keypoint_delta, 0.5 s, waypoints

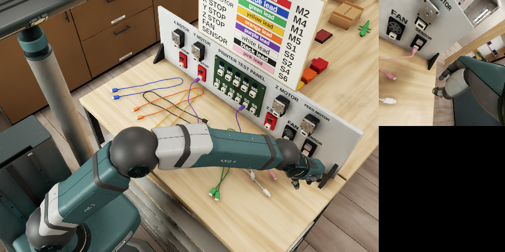R 325 882 481, 2 100 -6, 95 0 31, 14, tips 15 27 124, 15 67 125, 7 44 74. Base. Camera 1009, -1 78 62, 100 1 0

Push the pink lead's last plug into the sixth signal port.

R459562576495499499500500510t500499500i500500500m500500500 B500500500
